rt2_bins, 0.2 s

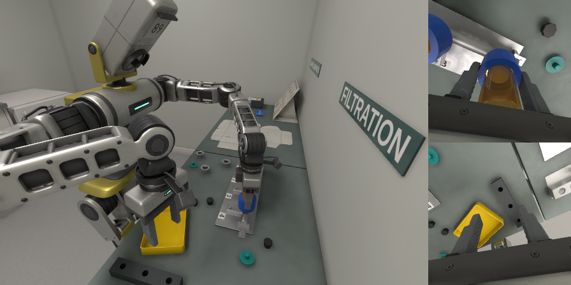R 351 -290 243, 0 0 -100, -25 -97 0, 55. L 485 -11 116, 0 0 -100, 23 -97 0, 58. Base. Camera 534 -532 594, -27 84 -46, 95 31 1

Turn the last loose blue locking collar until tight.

0 128 128 128 128 128 128 127 128 128 128 128 128 38 135 128 128 128
